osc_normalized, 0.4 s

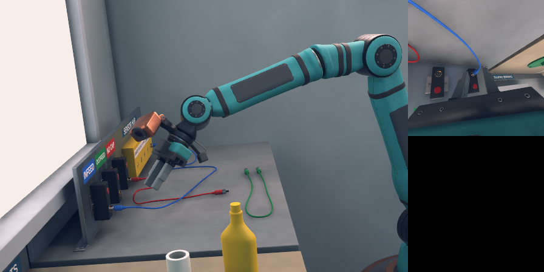R 743 511 103, 41 56 -72, -81 59 0, 32. Camera 123 1679 507, 36 -91 -22, -93 -35 -10

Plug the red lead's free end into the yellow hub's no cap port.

[-0.093, -0.198, -0.024, -0.020, 0.002, 0.452, 0.43]
